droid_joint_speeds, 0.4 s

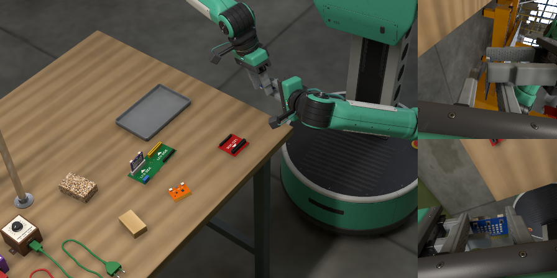R joints 102 43 -90 105 -71 75 -90, 567 -110 161, 3 37 -93, -46 -82 -34, 51. L joints 69 19 -61 84 -51 73 -154, 552 -87 159, -47 -82 -32, -15 -28 95, 26. Torso joints 496. Camera 1812 534 1427, -58 -39 -72, -50 86 -6

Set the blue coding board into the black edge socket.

[0.00, 0.00, 0.00, 0.00, 0.00, 0.00, 0.00, 0.70, 0.00, 0.00, 0.00, 0.00, 0.00, 0.00, 0.00, 1.00, 0.000]
